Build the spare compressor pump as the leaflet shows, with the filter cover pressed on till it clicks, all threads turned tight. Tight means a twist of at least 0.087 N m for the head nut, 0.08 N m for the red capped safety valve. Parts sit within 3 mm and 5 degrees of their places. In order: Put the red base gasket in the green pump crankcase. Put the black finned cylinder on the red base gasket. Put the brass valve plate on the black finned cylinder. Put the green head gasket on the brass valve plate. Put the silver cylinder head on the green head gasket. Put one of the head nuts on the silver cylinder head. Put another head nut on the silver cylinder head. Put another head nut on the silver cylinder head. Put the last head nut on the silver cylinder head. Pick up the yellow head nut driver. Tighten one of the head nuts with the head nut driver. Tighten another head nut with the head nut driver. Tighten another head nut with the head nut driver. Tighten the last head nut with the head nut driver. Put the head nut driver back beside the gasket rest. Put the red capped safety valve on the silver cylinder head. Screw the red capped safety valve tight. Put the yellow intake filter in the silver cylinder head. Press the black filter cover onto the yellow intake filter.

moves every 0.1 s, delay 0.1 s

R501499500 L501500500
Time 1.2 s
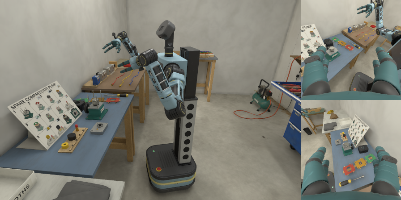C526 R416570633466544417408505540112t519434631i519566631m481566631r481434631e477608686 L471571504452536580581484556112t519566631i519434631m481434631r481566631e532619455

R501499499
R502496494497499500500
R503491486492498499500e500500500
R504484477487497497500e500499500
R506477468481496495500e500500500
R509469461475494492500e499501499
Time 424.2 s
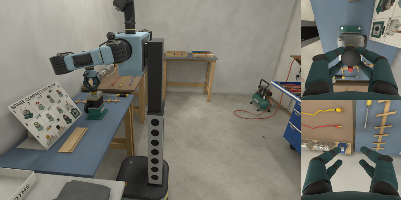C526 R403595643470593523486519403043t519470631i519530631m481530631r481470631e492545657 L397620542500600500401500512025t519521630i519479630m481479630r481521630e391561465

Li502530486m502530486r502471486
Li502530486m502530486r502471486
Li502530486m502530486r502471486
Li502530486m502529486r502471486
L501501499i502530486m502529486r502471486
L501503500i502530486m502530486r502471486
L501505500i502530486m502530486r502471486
L501506500i502530486m502530486r502471486
L501507499i502530486m502530486r502471486
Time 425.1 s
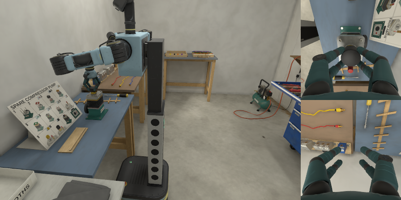C526 R403595643470593523486519403043t519470631i519530631m481530631r481470631e492545657 L397622542500600500401500512025t519521630i519479630m481479630r481521630e391561466

L501507499i502530486m502530486r502471486
L501506499i502530486m502530486r502471486
L501506499i502530486m502530486r502471486
L501506499i502530486m502530486r502471486
L501506498i502530486m502530486r502471486
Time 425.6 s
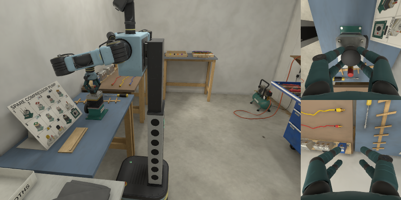C526 R403595643470593523486519403043t519470631i519530631m481530631r481470631e492545657 L397625542500600500401500512025t519521630i519479630m481479630r481521630e391563466

L501505498i502530486m502530486r502470486
Li502530486m502530486r502470486
Li503530486m503530486r503471486
Li503530486m503530486r503471486
Li503530486m503530486r503471486
Li503530486m503530486r503470486
L501500499i503530486m503530486r503470486
L501501499i503530486m503530485r503471486
L501502499i503530486m503530485r503471486
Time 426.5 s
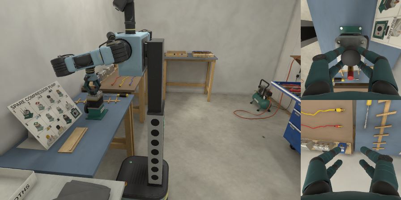C526 R403595643470593523486519403043t519470631i519530631m481530631r481470631e492545657 L397627542500600500401500512025t519521630i519479630m481479630r481521630e392563466

L500503499t498482493i503530486m503530485r503471486
L500503499i503530486m503530486r503470486
L501504499i503530486m503530485r503471486
L501505499i503530486m503530485r503471486
L501506499i503530486m503530485r503471486
L501507499i503530486m503530485r503471486
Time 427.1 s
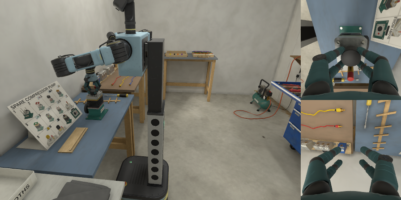C526 R403595643470593523486519403043t519470631i519530631m481530631r481470631e492545657 L397627542500600500401500512025t519521630i519479630m481479630r481521630e392564466

L501508499i503530486m503530485r503471486
Lt500481492m500529486
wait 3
L500505498t499487496i500522491m500521492r500478492
L500502498t499491498i500517495m500516495r500484495
L500501498t499494499i500512497m500511497r500488497
L500500498t499495500i500509498m500508498r500491498
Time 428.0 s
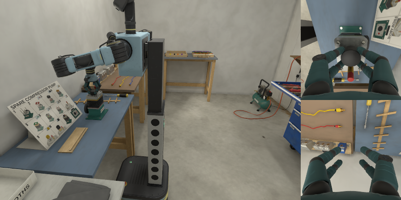C526 R403595643470593523486519403043t519470631i519530631m481530631r481470631e491545657 L397628542500600500401500512026t519521630i519479630m481479630r481521630e392564466

Lt500496499i500507498m500507498r500494498
L501499499t500497500i500506499m500505499r500495499
Lt500498500i500505499m500504499r500496499
L501498499t499499500i500504499m500503499r500497499
Li500504499r500497499
L501497499i500503499m500503499r500498499
L501496499m500502499
L501495499m500502500
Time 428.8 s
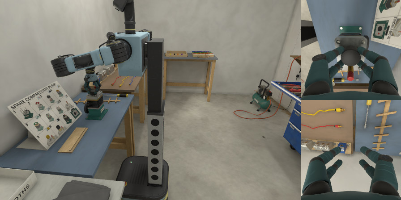C526 R403595643470593523486519403043t519470631i519530631m481530631r481470631e492545657 L397627542500600500401500512029t519522631i519477631m481477631r481522631e392564466

L501495499t500499500r500498500
L501495499
Li500503499
hold
hold
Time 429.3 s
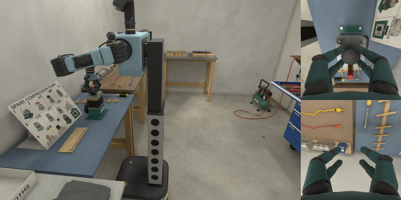C526 R403595643470593523486519403043t519470631i519530631m481530631r481470631e492545657 L397626542500600500401500512030t519523631i519477631m481476631r481523631e391563466

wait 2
Lt500499500i500501500m500501500r500499500
Lt500501500i500501500m500501500r500501500
Lt500502500i500498500m500498500r500502500
Lt500504500i500496500m500496500r500504500
Lt500510500i500490500m500490500r500509500
Lt500508500i500491500m500492500
Li500495500
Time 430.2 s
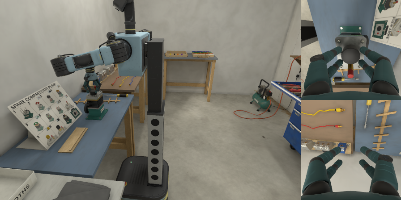C526 R403595643470593523486519403043t519470631i519530631m481530631r481470631e492545657 L397625542500600500401500512044t519530632i519470631m481470632r481529631e391563466

hold
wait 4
L501497498
L501492498
L500487498
L500482498
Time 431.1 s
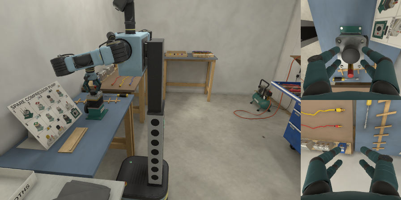C526 R403595643470593523486519403043t519470631i519530631m481530631r481470631e492545657 L397625542500600500401500512050t519533631i519467631m481467631r481533631e391563466

L497478492501500503500
L493475483504500507500
L487473471506500511500
L482471459508501514500
L478470452507500515500
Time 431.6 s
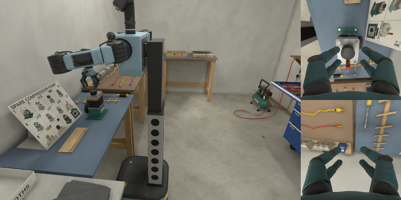C526 R403595643470593522486519403043t519470631i519530631m481530631r481470631e492545657 L394615537493600504401492512050t519533631i519467631m481467631r481533631e392558458

L476470449505500514500e524480442
Re498498500 L476471450503500512500
L477472453502500510500
L480475459502500509500
L483480465501499507500
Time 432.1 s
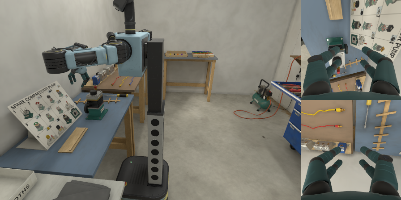C526 R403595643470593522486519403043t519470631i519530631m481530631r481470631e492544657 L383601516473595513405471511050t519533631i519467631m481467631r481533631e403549432

L489486475501499505500
L494492487500500503500
hold
hold
hold
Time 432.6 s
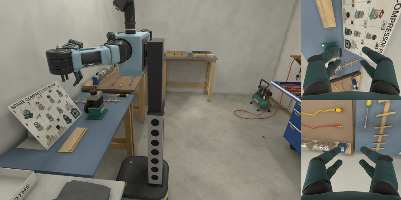C526 R403595643470593523486519403043t519470631i519530631m481530631r481470631e492544657 L378596506466593514407464510050t519533631i519467631m481467631r481533631e411548423

hold
hold
hold
hold
hold
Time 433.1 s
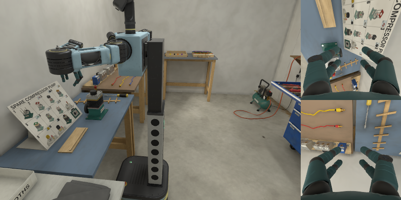C526 R403595643470593523486519403043t519470631i519530631m481530631r481470631e492544657 L378596506466593514407464510050t519533631i519467631m481467631r481533631e411548423

hold
hold
hold
hold
hold
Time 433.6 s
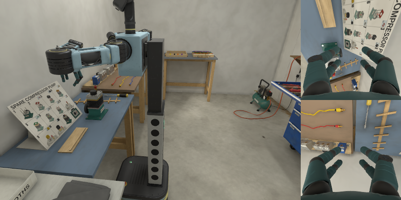C526 R403595643470593523486519403043t519470631i519530631m481530631r481470631e492544657 L378596506466593514407464510050t519533631i519467631m481467631r481533631e411548423

done
